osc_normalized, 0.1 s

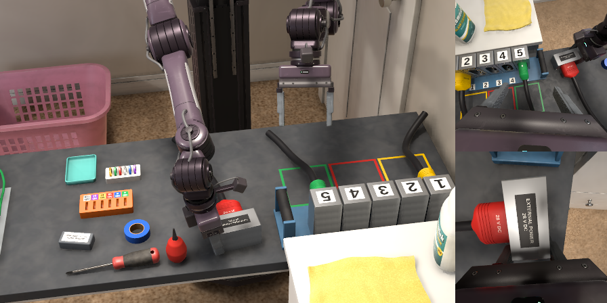R 643 -187 18, -1 17 -99, 100 3 0, 55. L 536 52 218, 52 -14 -84, -35 -93 -6, 92. Camera 1694 -365 1191, -74 15 -65, 23 97 -4

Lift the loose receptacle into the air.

[-0.003, -0.005, 0.040, 0.000, 0.000, 0.000, 0.18, 0.008, -0.014, 0.022, 0.001, -0.017, -0.012, -0.67]
